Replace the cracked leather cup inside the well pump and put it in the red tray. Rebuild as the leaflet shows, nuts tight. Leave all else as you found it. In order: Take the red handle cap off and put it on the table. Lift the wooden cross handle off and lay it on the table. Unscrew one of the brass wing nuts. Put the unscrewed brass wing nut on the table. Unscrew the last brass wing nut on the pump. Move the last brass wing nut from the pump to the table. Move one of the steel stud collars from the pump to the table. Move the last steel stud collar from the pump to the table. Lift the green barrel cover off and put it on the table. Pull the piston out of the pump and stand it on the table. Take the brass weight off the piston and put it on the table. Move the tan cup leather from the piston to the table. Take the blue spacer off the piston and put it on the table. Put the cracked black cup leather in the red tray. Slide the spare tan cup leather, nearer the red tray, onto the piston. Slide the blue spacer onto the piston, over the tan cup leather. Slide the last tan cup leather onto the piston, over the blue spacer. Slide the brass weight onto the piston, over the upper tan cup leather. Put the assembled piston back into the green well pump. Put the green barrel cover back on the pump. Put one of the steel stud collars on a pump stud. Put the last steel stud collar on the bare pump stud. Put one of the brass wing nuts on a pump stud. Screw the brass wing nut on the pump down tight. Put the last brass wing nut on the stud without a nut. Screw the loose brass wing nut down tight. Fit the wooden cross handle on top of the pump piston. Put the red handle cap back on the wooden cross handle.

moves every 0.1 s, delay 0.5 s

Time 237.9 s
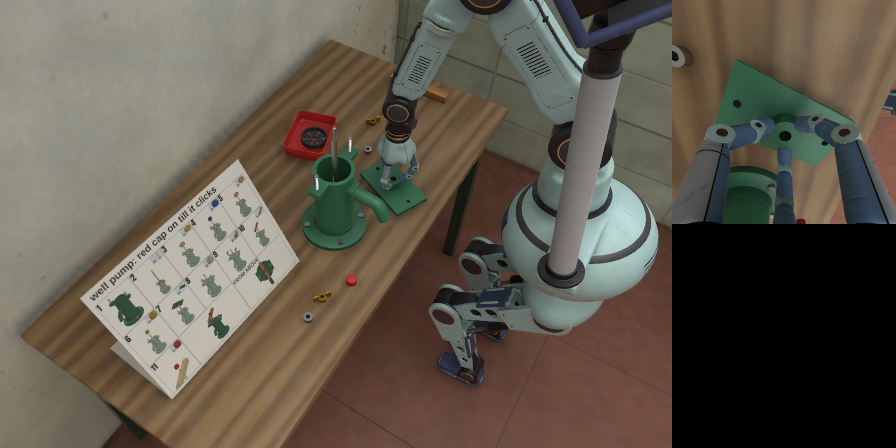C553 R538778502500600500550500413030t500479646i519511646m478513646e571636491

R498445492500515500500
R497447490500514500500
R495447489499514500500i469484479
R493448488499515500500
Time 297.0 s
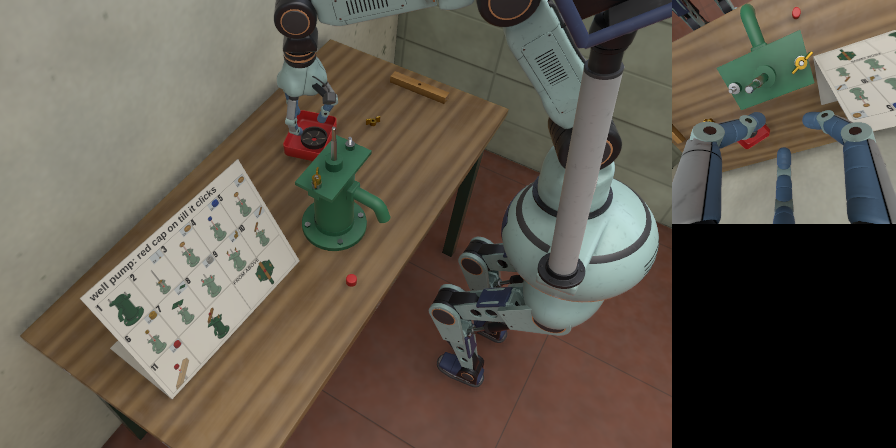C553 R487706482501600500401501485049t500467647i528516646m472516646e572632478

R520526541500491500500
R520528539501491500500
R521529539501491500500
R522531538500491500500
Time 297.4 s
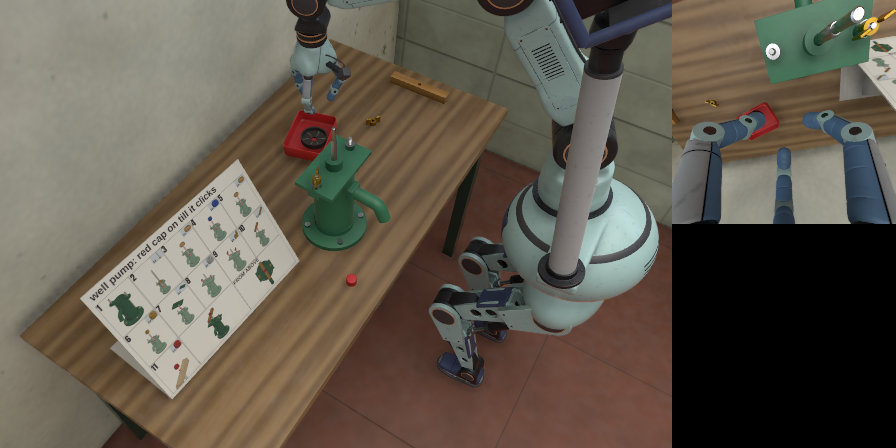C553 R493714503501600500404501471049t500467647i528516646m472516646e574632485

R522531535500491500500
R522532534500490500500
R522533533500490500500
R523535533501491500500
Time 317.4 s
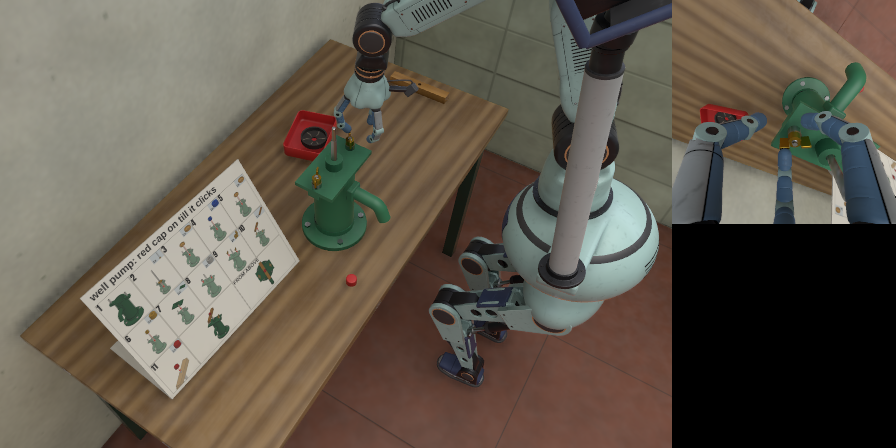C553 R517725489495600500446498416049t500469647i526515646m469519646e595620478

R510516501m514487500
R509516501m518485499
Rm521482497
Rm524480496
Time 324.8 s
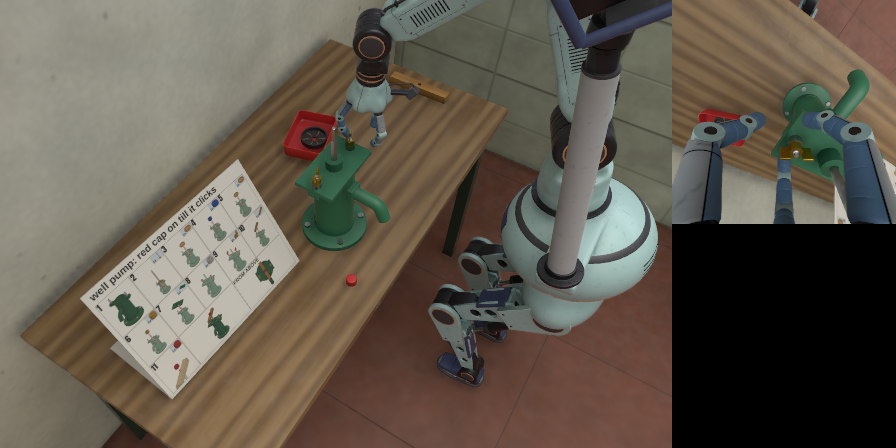C553 R518728489500600500446500416056t500467647i529517647m464521648e593621479

R503472507m516489492
R507468514m503498498
R510475527m481512508
R515484539m477515509
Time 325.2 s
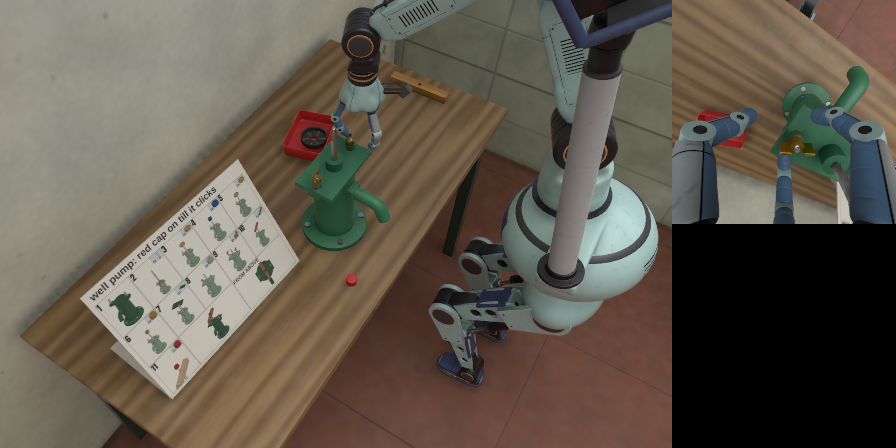C553 R516727490503600500446501416062t500457647i538522646m473515645e590622479

R520494546m481513506
R522503548
R521510547m495503500
R521514545
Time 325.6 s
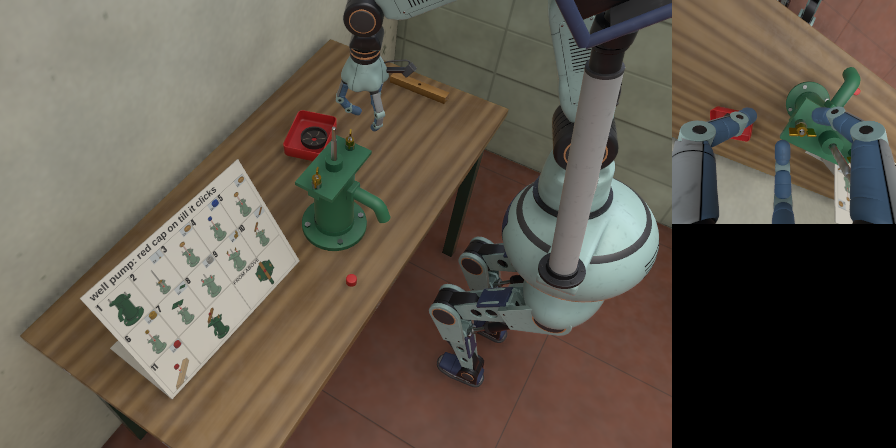C553 R518715496502600500446501416056t500457647i538522646m482509641e595620479

R522518545500501499500
R521520544
R521522543
R520523542
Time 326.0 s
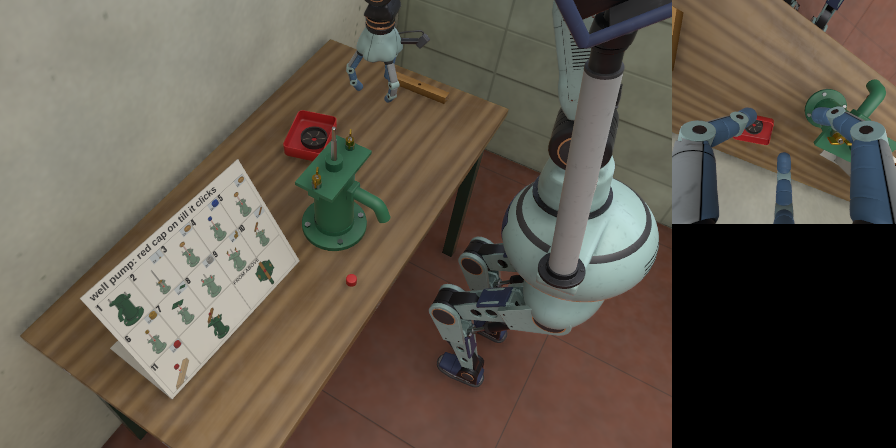C553 R529716519502600499446500416071t500457647i538522646m463522647e598620482

R520525541
R520526541
R520527540
R520529540
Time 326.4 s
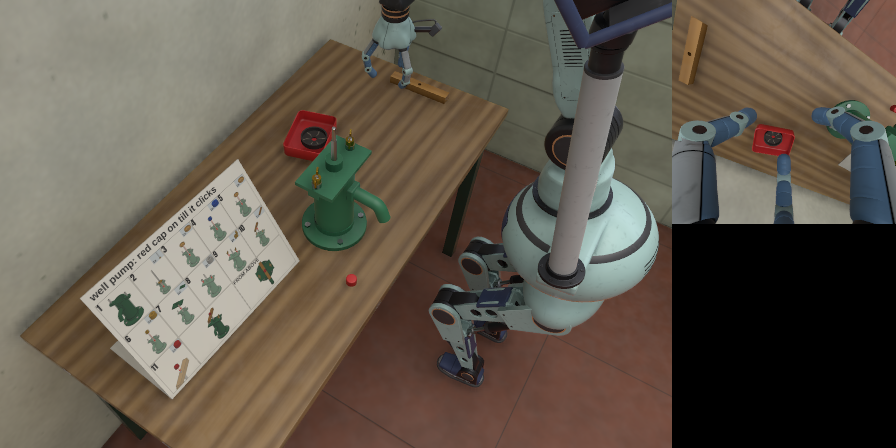C553 R537724536503600499445500416071t500457647i538522646m462522646e595622489

R520530539
R519530538
R519531538
R518532536
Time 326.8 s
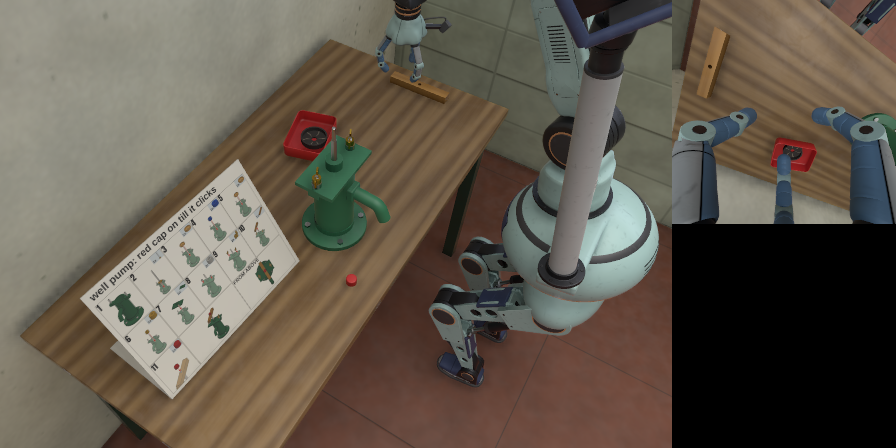C553 R546735554503600499445500416071t500457647i538522646m462522646e592627499

R517534535
R518536535
R517537533
R515537529
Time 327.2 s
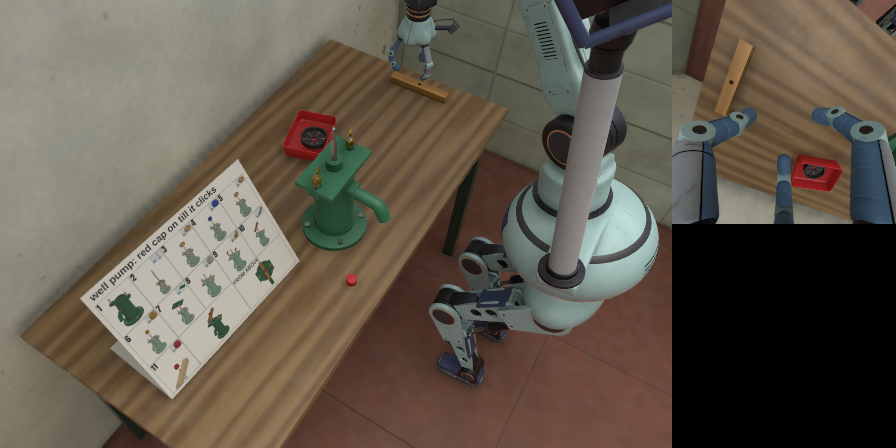C553 R555749572503600499445501416071t500457647i538522646m462522646e589635512

R512534523
R508528515
R505520508
R502513503
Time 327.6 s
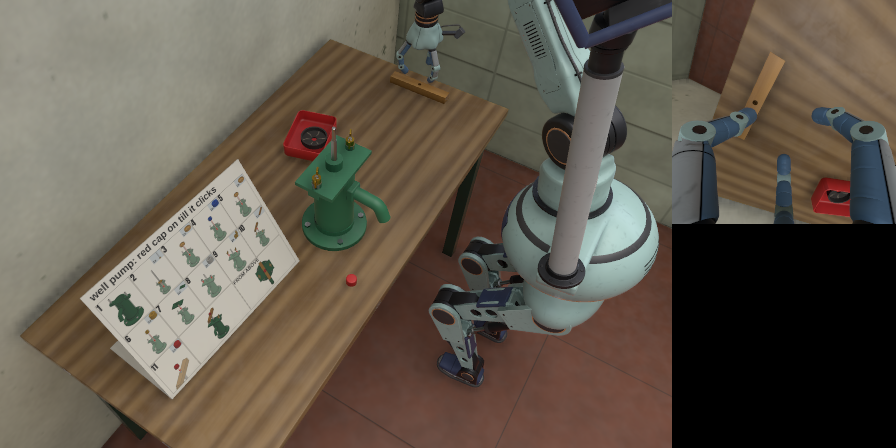C553 R562764587503600499445501416071t500457647i538522646m462522646e588647526

hold
hold
R500500500
hold
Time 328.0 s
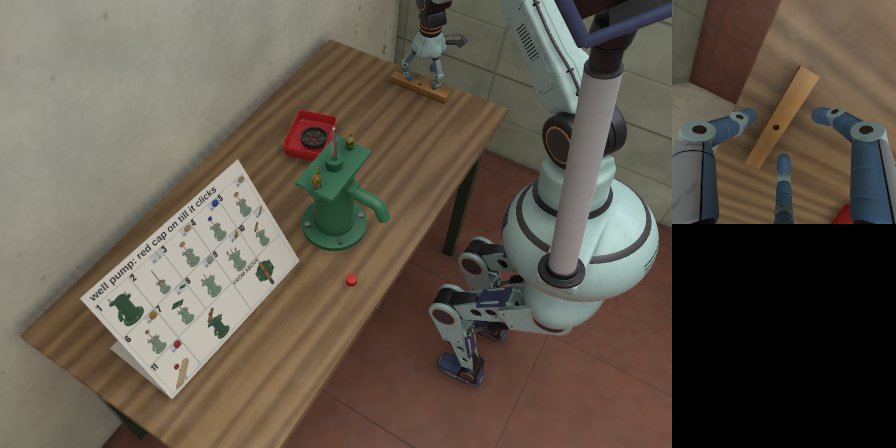C553 R566777594503600499445501416071t500457647i538522646m462522646e588656535

hold
hold
R496508501500499502500t500505500i491495500m509495500
R492516501500499503500
R494518501t500506500i496497500m504498500
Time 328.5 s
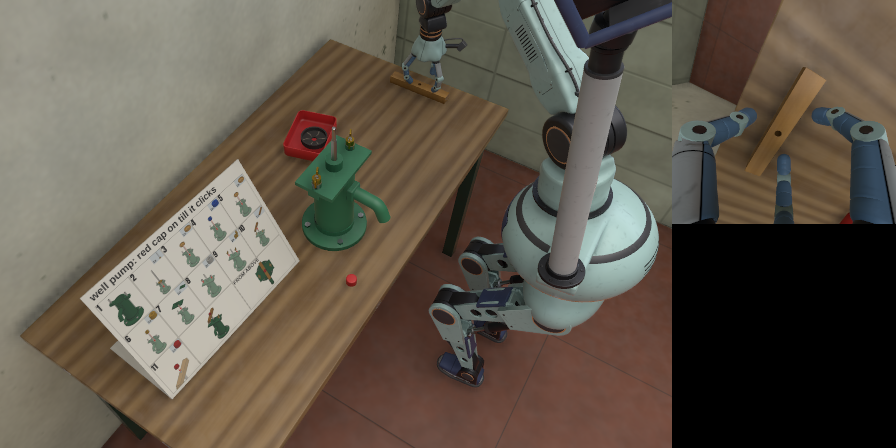C553 R566778594503600500445501416071t500457647i538522646m462522646e588657535

R498515501500500501500t500506500i497498500m503498500
R500509500t500504499i496498499m504498499
Rt500507498i490494497m510494497
Rt500511497i485491495m515491495
Rt500500501i502501501m498501501
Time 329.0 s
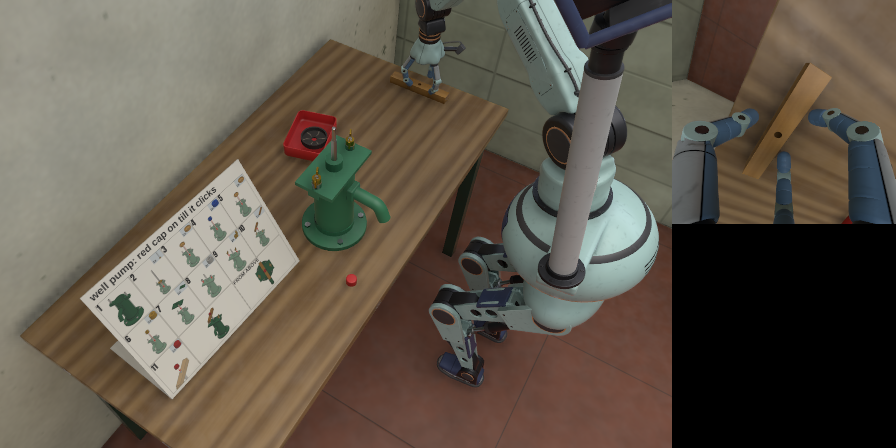C553 R564784595501600499446500416057t500462647i531518647m469518646e587661537

hold
Rt500497501i505503503m499500503
R496500501501500500500i502501501m502498501
R492501501m504498500
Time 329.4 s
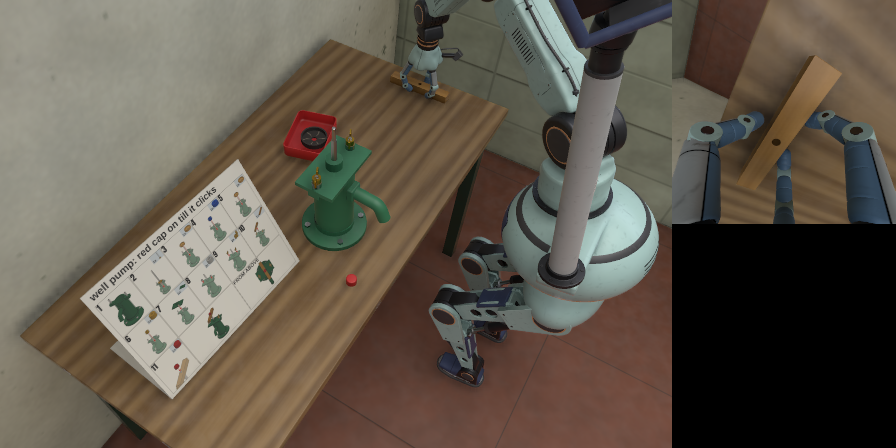C553 R564786595500600500446500416039t500470645i523513644m477513644e586662538

R494501501t500501500i499499500m501499500
Rt500506499i492495498m507496498
Rt500511497i486492495m513493495
Rt500514495i483490492m516491492
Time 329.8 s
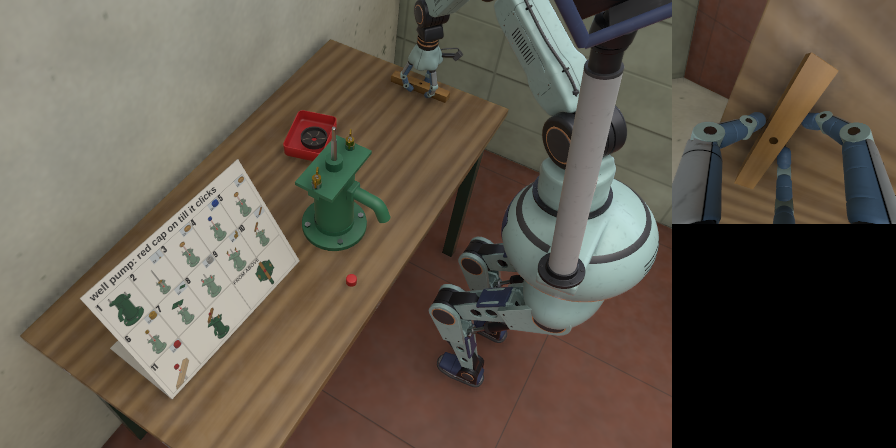C553 R564786595500600500446500416046t500467647i527516647m474515647e586662538

Ri489493495m512492494
Rt500514495i493494497m509491495
Ri496493498m504491497
Rt500514495i497493498
